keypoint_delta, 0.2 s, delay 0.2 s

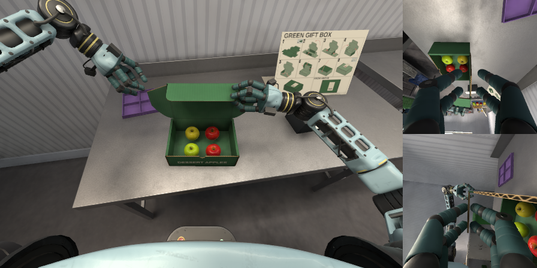R 104 313 378, -98 -3 21, 0 99 13, 3, tips 19 -10 131, 19 9 130, -19 7 130, -19 -12 131. L -207 311 421, 56 83 0, 0 0 100, 25, tips 19 21 131, 19 -21 131, -19 -20 131, -19 20 131. Base. Head 0 54. Camera 561, 0 81 59, 100 0 0

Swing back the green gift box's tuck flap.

R505464503501513515501539481t500492500i500508501m500509501r500492500 L500500500500500505500500496t500500500i500500500m500500500r500500500 B500500500
